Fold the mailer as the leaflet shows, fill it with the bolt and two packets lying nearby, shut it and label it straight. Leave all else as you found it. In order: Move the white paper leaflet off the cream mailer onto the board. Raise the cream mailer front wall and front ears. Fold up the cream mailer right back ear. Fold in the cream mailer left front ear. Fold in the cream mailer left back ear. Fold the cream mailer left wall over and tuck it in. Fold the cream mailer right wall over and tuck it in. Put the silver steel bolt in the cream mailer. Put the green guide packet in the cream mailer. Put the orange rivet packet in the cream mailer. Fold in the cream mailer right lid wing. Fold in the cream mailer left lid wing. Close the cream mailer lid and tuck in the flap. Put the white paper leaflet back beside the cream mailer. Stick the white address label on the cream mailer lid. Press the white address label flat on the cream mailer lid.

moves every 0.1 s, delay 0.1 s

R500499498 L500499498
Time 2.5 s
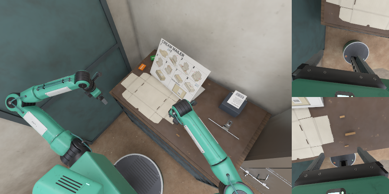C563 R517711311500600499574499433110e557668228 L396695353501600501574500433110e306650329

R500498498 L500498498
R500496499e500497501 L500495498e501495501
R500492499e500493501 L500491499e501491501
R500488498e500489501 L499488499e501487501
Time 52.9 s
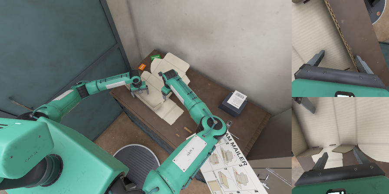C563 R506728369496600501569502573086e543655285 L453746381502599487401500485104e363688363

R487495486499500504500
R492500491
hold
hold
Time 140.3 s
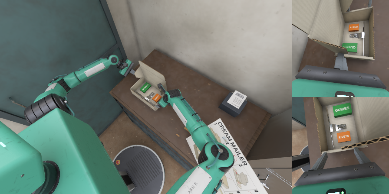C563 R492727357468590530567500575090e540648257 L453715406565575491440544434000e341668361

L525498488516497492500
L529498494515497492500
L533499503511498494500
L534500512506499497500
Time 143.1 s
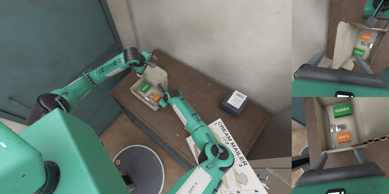C563 R492727357468590530567500574090e540648257 L481674390533587537442550436105e383674373

L497530503500499500460
L496521501500499500463
L497504497500500500460
L498498495500500500500
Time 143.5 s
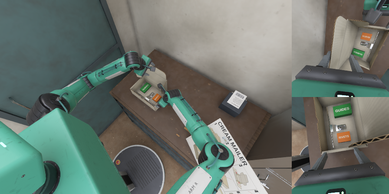C563 R492727357468590530567500574090e540648257 L480682391533587537442550435051e379676370

L498497495500500500472
L498497496
L497498496500500500484
L497499496502500498500
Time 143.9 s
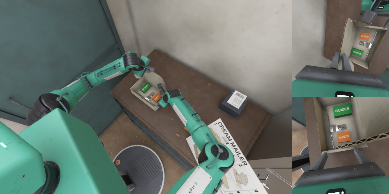C563 R492727357468590530567500574090e540648257 L479681389533587537442550435008e378676370

L497498496506500495500
L496500495512500490500
L496502495517500485500e466508481
L496504495519500483500e463510476
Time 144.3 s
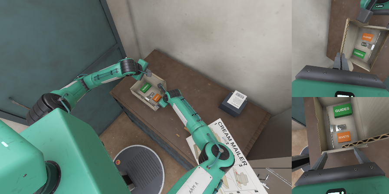C563 R492727357467590530567500574090e540648257 L477683387541579546448562441003e372677368

L496504495520500483500e465509473
L497505496519499484500
L497506497519499484500
L497507497519499484500
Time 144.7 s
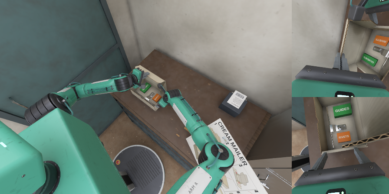C563 R492727357467590530567500575090e540648257 L475685385557550565467586462003e356681357

L498507497519499484500
L498508498519499484500
L498508499519499484500
L498508499518499485500
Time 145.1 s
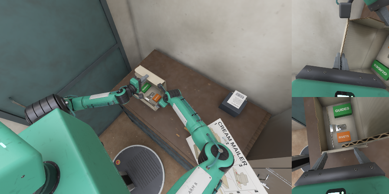C563 R492727357467590530567500575090e540648257 L474689384566515574490599489003e346689339

L498508500516499486500e507519456
L498509500516499486500e507509482
L499510501516499486500e508504503
L499507501512500490500e508502508
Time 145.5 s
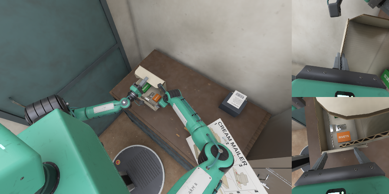C563 R492727357467590530567499575090e539648257 L474693383566485574510599512002e347696321

L500503501504500496500e504501504
hold
hold
L500502502499500500510
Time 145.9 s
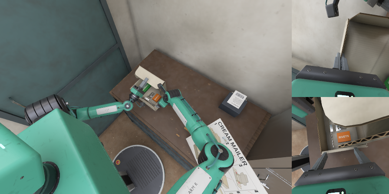C563 R492727357467590530567500575090e539648257 L474694383564471571519596522002e349697323

L500503502499500500511
L500503502
L499504501498499501508
L496509497493499506500
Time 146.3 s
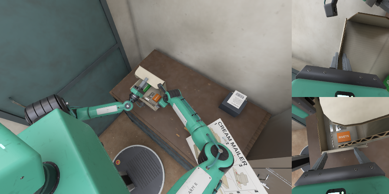C563 R492727357467590530567500575090e539648257 L474695383564472571519596521022e349697323

L492514491489500510508
L490515489487500511500
L490514489486500511505
L492513491486500511500
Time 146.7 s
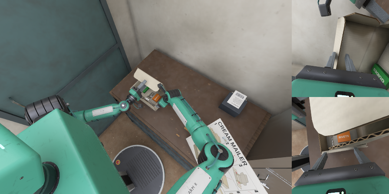C563 R492727357467590530567499575090e539648257 L471700380566490574506599508031e345696316

L493512492486500511505
L493512492485499512500
L493512491485500512505
L493513491485500512500
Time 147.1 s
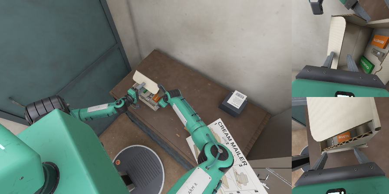C563 R492727357467590530567500575090e539648257 L467705376565519573487598485049e340693319

L493513491486500513504
L493513491486500513500
L493513490485500512503
L492514490485501513500
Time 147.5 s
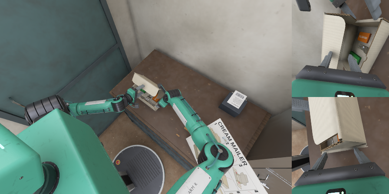C563 R492727357467590530567500575090e539648257 L464709372560541568473591469053e338688330

L492515490486501513500
L491518489486500512500
L491522488487500511500
L493528491492500507500
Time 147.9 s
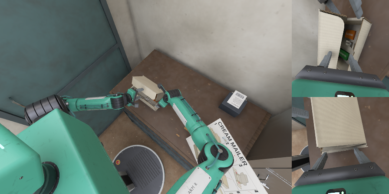C563 R492727357468590530567499575090e539648257 L459716367550566556457575451057e339685337

L495533493
L496533494
L496529495
L498519497
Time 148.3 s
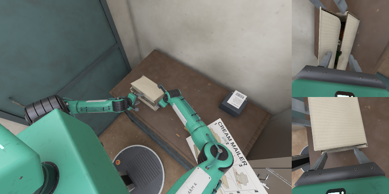C563 R492727357468590530567500575090e539648257 L456727364548570554454572448056e338686334

L500507499499500501503
L501501500499500501503
hold
hold
hold
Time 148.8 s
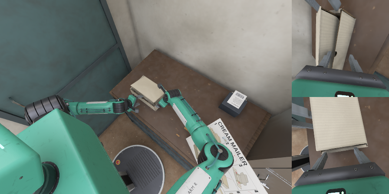C563 R492727357468590530567500575090e539648257 L455732363547571553453571447059e337686332

hold
R504492497498500499492 L501501500
R508473498498500499484e510480500 L500501499
R508457501500500499500e512472502 L499499498
R506455502500500499497e510474500
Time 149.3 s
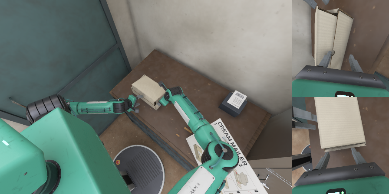C563 R495720357468590528567500575074e542644257 L456733363547571553453571447059e337686332

R496463509e499481509
R486475520
R477487528
R473499529
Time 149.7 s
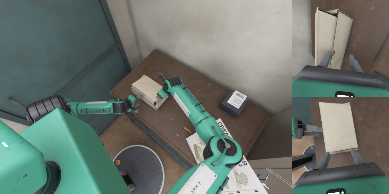C563 R492706363468591528567500575071e542635261 L455732363547571553453570447059e337686332

R476516520 L500500499
R482528508e478516512
R490528499e486514505
R496522495 L500499496
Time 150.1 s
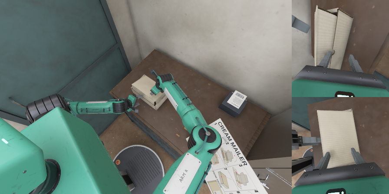C563 R482714371468591527566501575071e531640270 L455732363547571553453570447059e337686332

R498517495 L495497492
R499515496 L489496487
R499512497 L487495485
R498512497 L488495485
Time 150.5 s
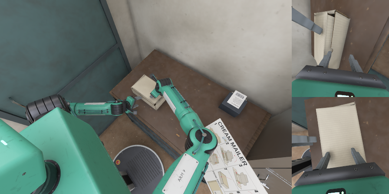C563 R481722370468591528567501575071e528644270 L452731359547571553453570447059e334684331

R498513497 L493496490
R499512497
R499507498 L500500499
R500504498500499500500
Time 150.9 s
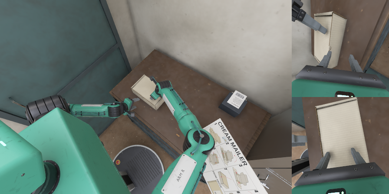C563 R481726370469591529567500575071e527647270 L449730356547571553453571447059e331683329

hold
hold
R500481498e506488502 L508493491
R502458496498502501500e516474500 L515488485
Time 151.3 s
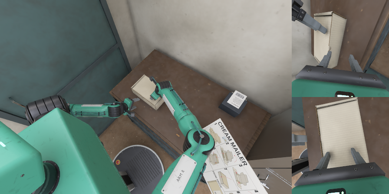C563 R481725369469591529566499575071e527648269 L450730356547571553453570447059e331683329

R510446488496506502500e524468494 L512490488
R518448478494510503497e528469488
R521450474492513503500e529470482 L501498497
R523452472491515503500e528471480
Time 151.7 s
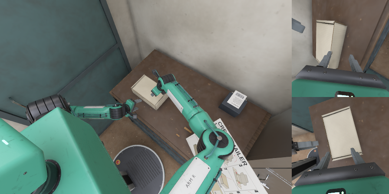C563 R486704364469591526574506567068e537635266 L454727352547571553453570447059e335687327

R524453471490516504500e526471479
R526455470489518504497e524470478
R527456469488520504500
R528457468487522504500 L499499499
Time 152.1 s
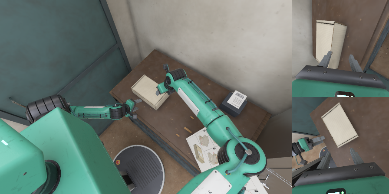C563 R495686353469593521586518547065e549621256 L454727352547571553453570447059e335687327

R529458467487524504500
R530460466486525503497e517470472
R532462464484527503500e515471472
R533464463483529503500e513474472
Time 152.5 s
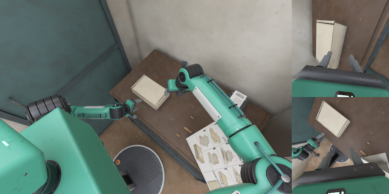C563 R509666337470595512595530504062e557609243 L454727352547571553453570447059e335687327

R534468461482531502500e512474469
R536471460481533501496e510475469
R538475459480535500500e508477470
R539479458479537499500e507480469
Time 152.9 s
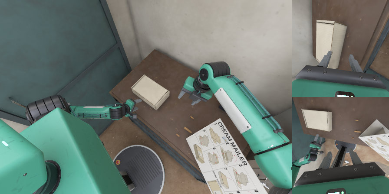C563 R524653320470595501583527451058e562597230 L454727352547571553453570447059e335687327

R540484457479538498500e505481472
R540490458478538497495
R540497459478539495500
R539504460478539493500e502490480
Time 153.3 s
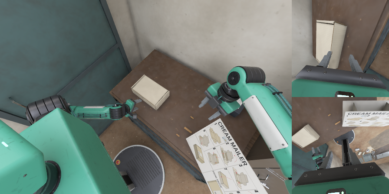C563 R541647301468594488541502409053e564589216 L454727352547571553453570447059e335687327

R538509461477538492500e501492483
R538512462477538492496e501496487
R537518463478538490500e501499489
R536523464478537489500e501501493
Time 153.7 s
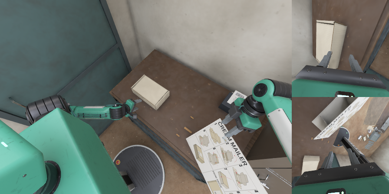C563 R558652284467591475481468407049e565585207 L454727352547571553453570447059e335687327

R535528465478535488500
R534531467479533487497
R530531471481530488500
R525527475483526489500
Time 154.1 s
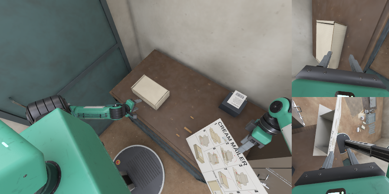C563 R572664270465587465437450440046e566588204 L454727352547571553453570447059e335687327

R517519483488517492500e500506508
R508510491494509495500
R502502497
R499500499499500499500
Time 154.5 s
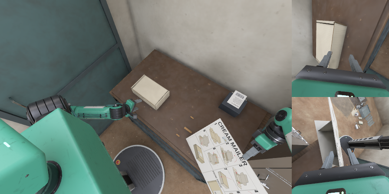C563 R581673263463583459419450470046e566591206 L454727352547571553453570447059e335687327

R499499499
hold
hold
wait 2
L498499499
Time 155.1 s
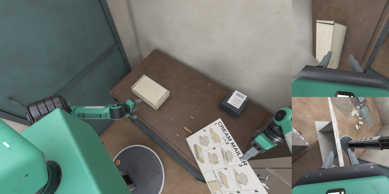C563 R581673262464583458418450471046e566591206 L454727352547571553453570447059e335687327

hold
hold
hold
R498516497500500500494
R497531494500500500480
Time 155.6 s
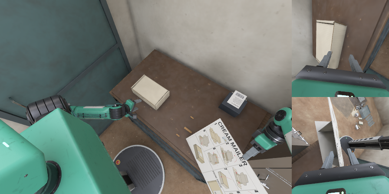C563 R581673262464583458418450471046e566591206 L454727352547571553453570447059e335687327

R494532490e504522495
R492524489e504520490
R494513491
hold
